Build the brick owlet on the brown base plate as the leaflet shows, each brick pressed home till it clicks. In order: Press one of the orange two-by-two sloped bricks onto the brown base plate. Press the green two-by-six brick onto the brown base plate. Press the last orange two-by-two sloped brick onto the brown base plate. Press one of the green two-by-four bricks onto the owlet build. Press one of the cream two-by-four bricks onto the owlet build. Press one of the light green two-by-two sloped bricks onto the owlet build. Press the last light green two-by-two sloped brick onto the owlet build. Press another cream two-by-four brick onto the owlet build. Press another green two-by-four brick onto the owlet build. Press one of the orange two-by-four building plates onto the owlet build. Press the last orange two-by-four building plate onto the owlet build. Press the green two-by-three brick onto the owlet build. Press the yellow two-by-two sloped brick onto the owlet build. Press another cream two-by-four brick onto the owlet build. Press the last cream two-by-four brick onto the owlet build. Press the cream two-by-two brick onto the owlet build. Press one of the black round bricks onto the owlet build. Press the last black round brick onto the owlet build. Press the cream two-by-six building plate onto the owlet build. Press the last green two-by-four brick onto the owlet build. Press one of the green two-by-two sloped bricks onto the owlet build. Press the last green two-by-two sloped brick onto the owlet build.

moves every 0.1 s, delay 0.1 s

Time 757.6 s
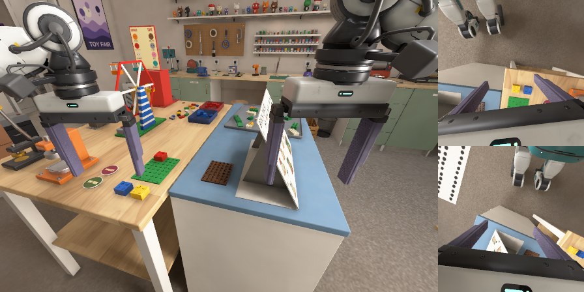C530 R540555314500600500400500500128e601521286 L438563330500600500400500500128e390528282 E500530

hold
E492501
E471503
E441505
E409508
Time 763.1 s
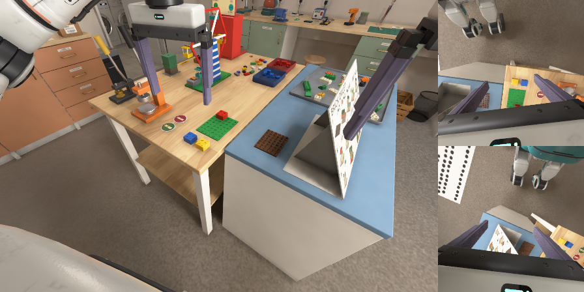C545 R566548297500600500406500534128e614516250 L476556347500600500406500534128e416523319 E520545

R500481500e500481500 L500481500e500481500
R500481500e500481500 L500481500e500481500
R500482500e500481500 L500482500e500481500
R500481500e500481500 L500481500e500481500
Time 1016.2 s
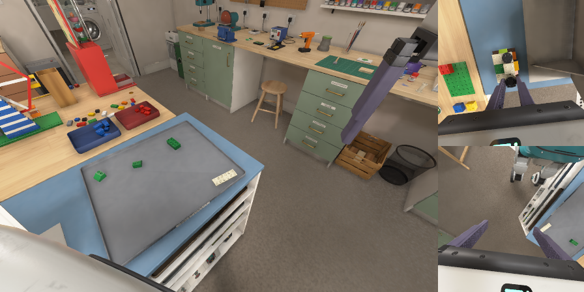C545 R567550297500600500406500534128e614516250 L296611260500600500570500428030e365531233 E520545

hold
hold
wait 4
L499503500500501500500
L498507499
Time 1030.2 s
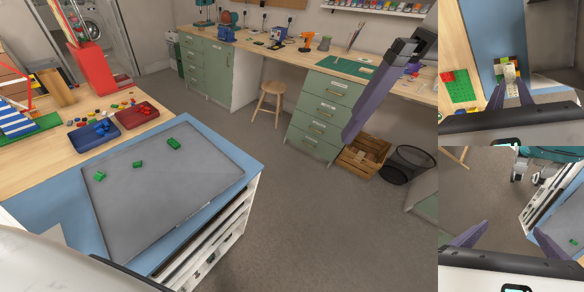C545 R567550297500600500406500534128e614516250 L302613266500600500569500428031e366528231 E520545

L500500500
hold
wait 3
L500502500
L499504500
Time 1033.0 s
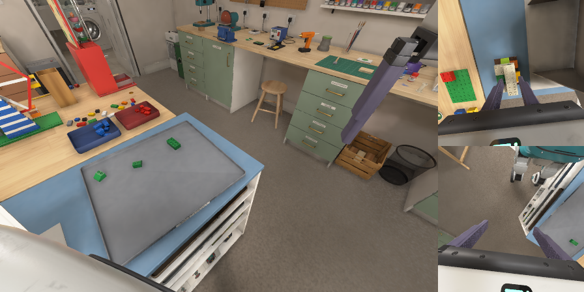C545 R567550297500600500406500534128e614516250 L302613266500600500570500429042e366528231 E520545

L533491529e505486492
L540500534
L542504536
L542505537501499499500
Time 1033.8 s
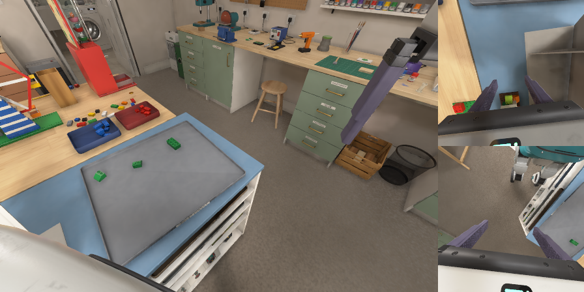C545 R567550297500600500406500534128e614516250 L336612296500600500571500429077e368518232 E520545

L541507536e496504522
L542507536e496505525
L542507536e496508527
L542507537500499500500e497510529
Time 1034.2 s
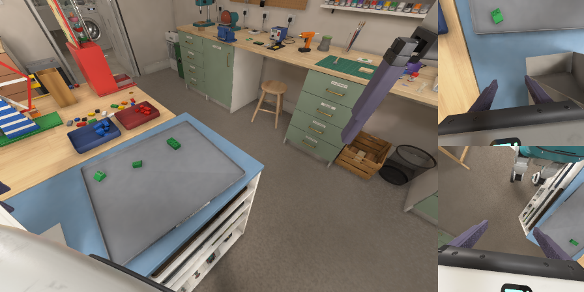C545 R567550297500600500406500534128e614516250 L355615312500600500571500429077e366519241 E520545

L541507536e498513532
L541507536e499516532
L541507536e501519535
L541508536e503522536
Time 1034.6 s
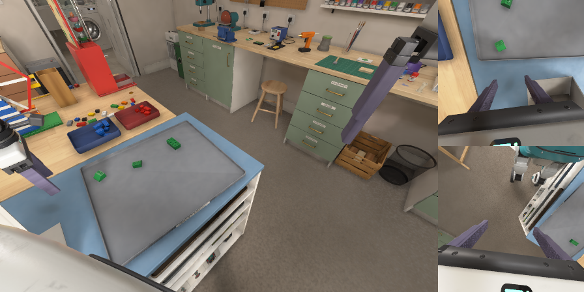C545 R567550297500600500406500534128e614516250 L373618328499600499571500430077e365525256 E520545

L541507536
L542507537501499499500
L542507536
L541507536
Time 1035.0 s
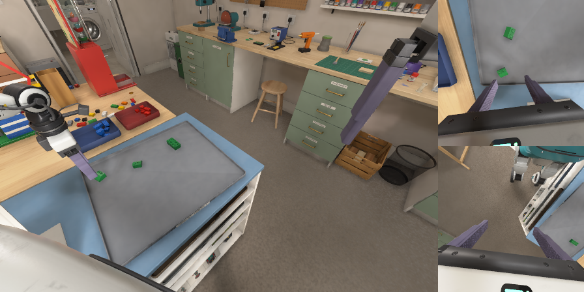C545 R567550297500600500406500534128e614516250 L391622344500600499572499431077e368536272 E520545

L541507536
L542507536
L542507536
L541507537
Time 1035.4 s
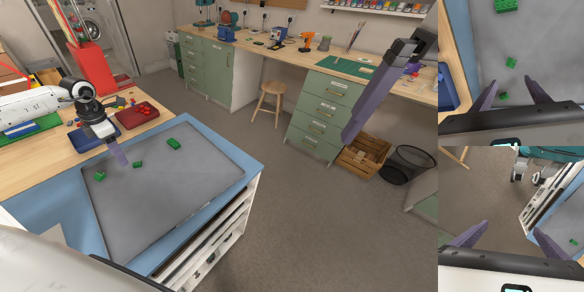C545 R567550297500600500406500534128e614516250 L410625360501600499572499431077e377547290 E520545

L541507536
L541507536
L541507536501499501500e545506534
L541507536e549503531
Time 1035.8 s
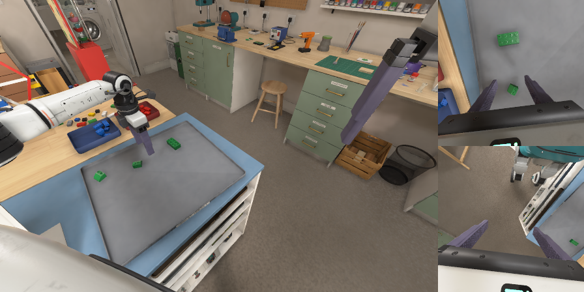C545 R567550297500600500406500534128e614516250 L428628376500600499572499431077e394555306 E520545

L539506535
L535508532
L527509525
L517509517501500500500
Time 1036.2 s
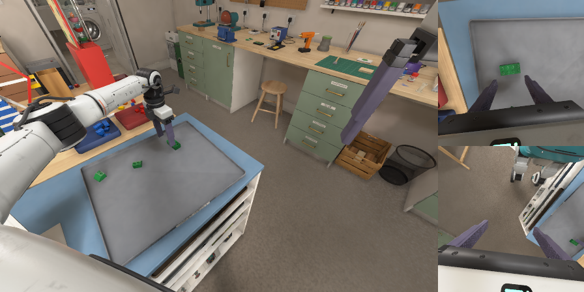C545 R567550297500600500406500534128e614516250 L445631390500600499573499431077e418556319 E520545

L507507509
L502504504
hold
hold
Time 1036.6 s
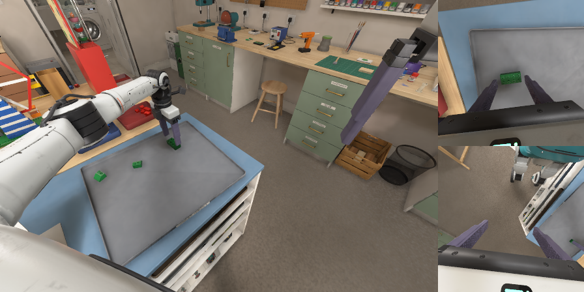C545 R567550297500600500406500534128e614516250 L448634393500600499573500431077e429556322 E520545

hold
L500500500
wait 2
L500506500
L500511500
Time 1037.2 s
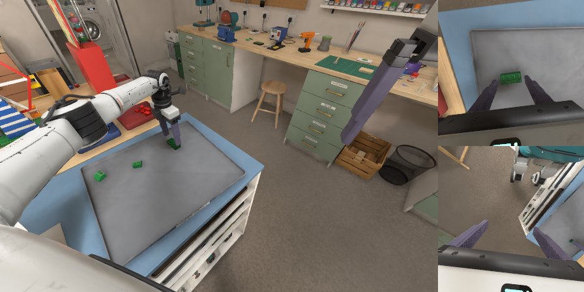C545 R567550297500600500406500534128e614516250 L448634393500600500573500431077e428556321 E520545

L501514500
L500514500
L500511500
L500506500
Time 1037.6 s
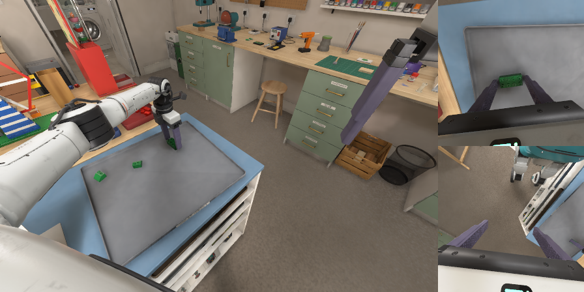C545 R567550297500600500406500534128e614516250 L448640393500600500573500431077e431558321 E520545

hold
hold
L500500500500501500460
L500500500500500500460
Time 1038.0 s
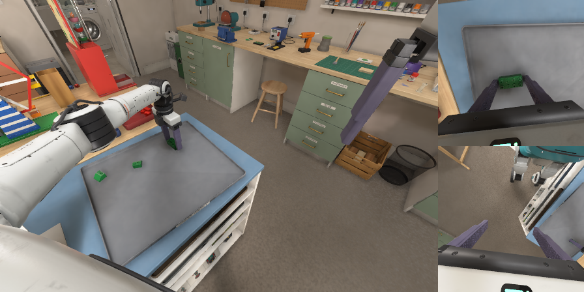C545 R567550297500600500406500534128e614516250 L448641393500600500573500431077e432559321 E520545

L500500500500500500460
hold
hold
L500500500500500500460
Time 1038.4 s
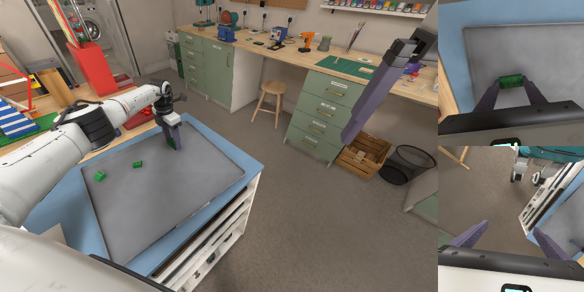C545 R567550297500600500406500534128e614516250 L448641393500600500572500431062e432559321 E520545

L500500500500500500490
L500500500500500500490
L500500500500500500490
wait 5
L500494500
L499486500
L494476496500498500500
L488471490500496500500
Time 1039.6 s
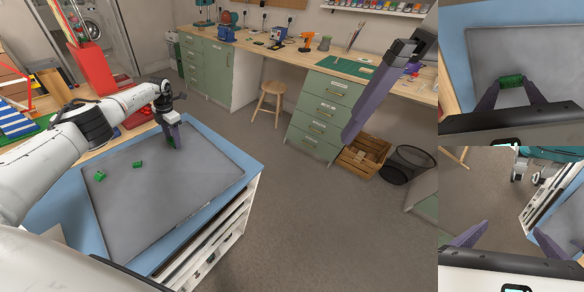C545 R567550297500600500406500534128e614516250 L448638393500600500572500431062e430558321 E520545

L475476480500493499500
L464485471499490499500
L458491466499488500500
L458493465499488500500
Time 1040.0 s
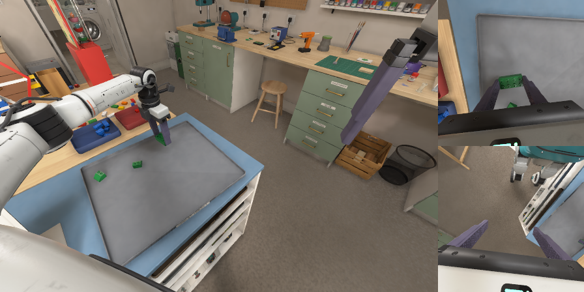C545 R567550297500600500406500534128e614516250 L440628387500600501578501437062e408556315 E520545

L458494466499488499500
L458494466498488499500
L458494467498487500500
L458494467499487500500
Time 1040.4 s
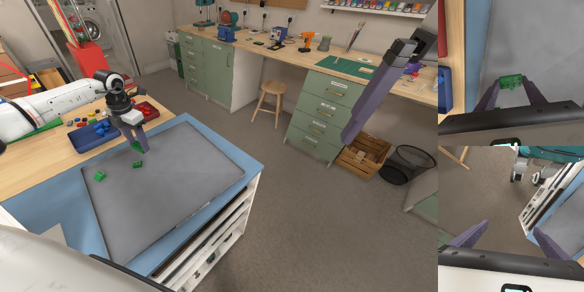C545 R567550297500600500406500534128e614516250 L419625370500600501589500454062e388552302 E520545

L458494466499488500500
L458493466499488500500
L458493467500488500500
L458494467500488500500
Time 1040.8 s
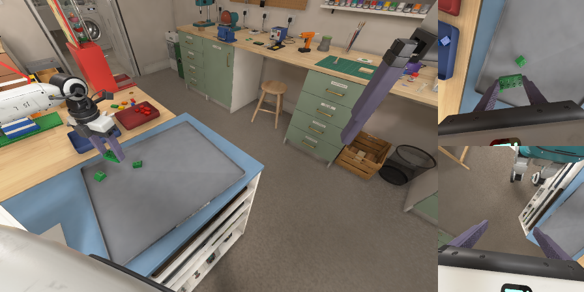C545 R567550297500600500406500534128e614516250 L401622356500600500596500472062e374545286 E520545

L458494467499488499500
L458493467499488499500
L459493467500488500500
L459493467500488501500e494480466
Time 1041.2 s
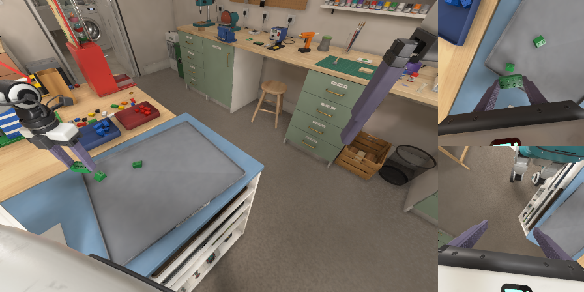C545 R567550297500600500406500534128e614516250 L384619343501600500599499488062e367533269 E520545

L459494466499488500500
L458494467499488500500
L458493467499488500500
L459493467500488500500
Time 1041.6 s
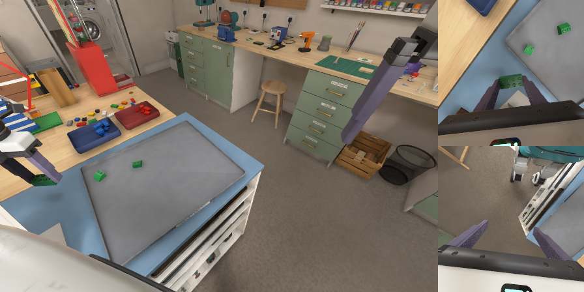C545 R567550297500600500406500534128e614516250 L366616328500600500600500507062e365524255 E520545

L458493467500488501500e501491475
L458493467500489501500
L458494467499488500500
L459494467499488500500
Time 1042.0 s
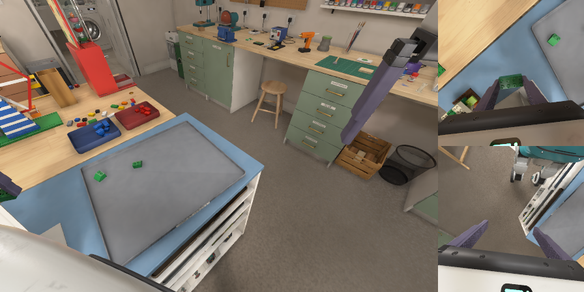C545 R567550297500600500406500534128e614516250 L345613312500600500596500527062e366520244 E520545

L459493467500488500500
L458493467500488501500
L458494467500488501500e500505491
L458496467500488501500
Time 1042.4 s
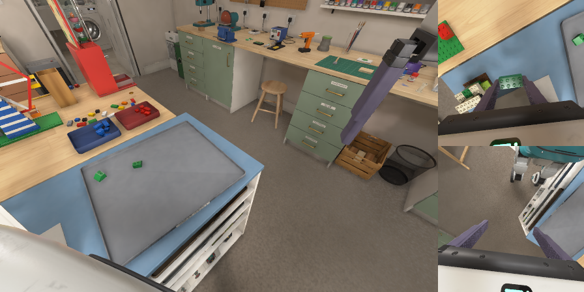C545 R567550297500600500406500534128e614516250 L327610297500600500590500544062e367518238 E520545

L458497467499488500500
L459497467499488500500
L461499469500489501500
L465500472500490501500
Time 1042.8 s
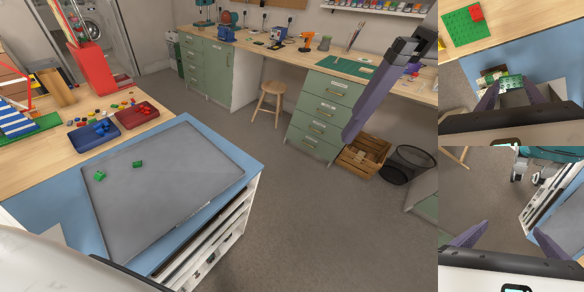C545 R567549297500600500406500534128e614516250 L309608282501600500580499560062e366522238 E520545

L473503479499492501500
L481506486499495501500
L490506493
L497503498500499501500
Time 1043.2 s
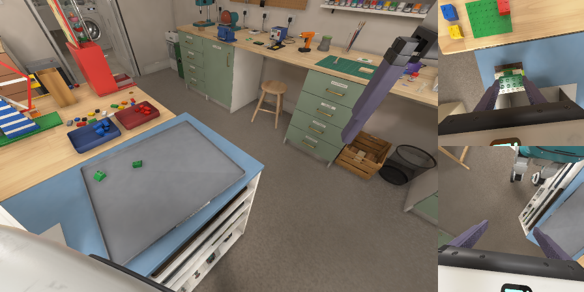C545 R567549297500600500406500534128e614516250 L297609272501600500572500569062e364529243 E520545

L500501500
hold
hold
hold
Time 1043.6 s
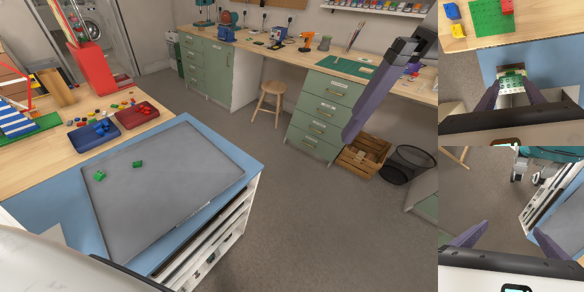C545 R567550297500600500406500534128e614516250 L296610272500600500572500570062e364529243 E520545

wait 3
L500504500
L500508499
L500512499
L500515500
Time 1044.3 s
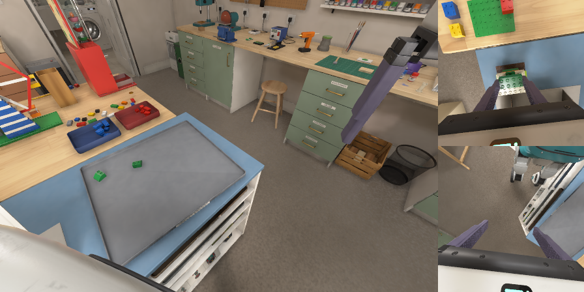C545 R567550297500600500406500534128e614516250 L296612272500600500572500570062e364530243 E520545

L501514500
L501510499
L500505498
L500504499
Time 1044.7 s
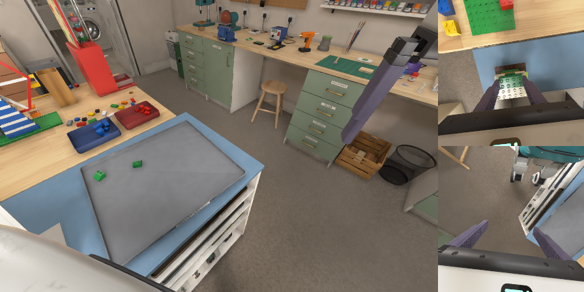C545 R567550297500600500406500534128e614516250 L296618272500600500572500570062e364532243 E520545

L500504500
L500505500
L500508500
L500510500
